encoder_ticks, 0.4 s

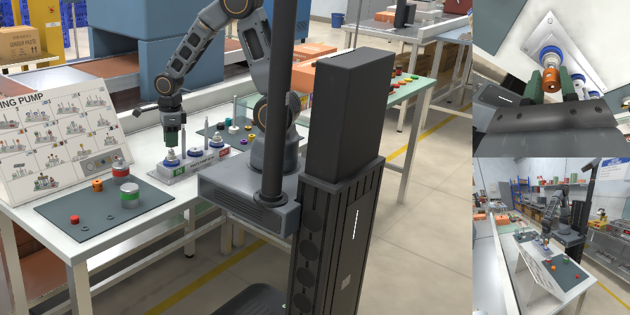R joints -20 16 130 0 35 -36, 378 118 115, 0 0 -100, 84 -55 0, 29. Torso joints 510. Base. Camera -704 1056 730, 59 -69 -43, -75 -66 4
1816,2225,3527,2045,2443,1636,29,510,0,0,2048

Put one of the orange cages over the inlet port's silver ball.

1815,2233,3527,2044,2434,1638,24,510,0,0,2048
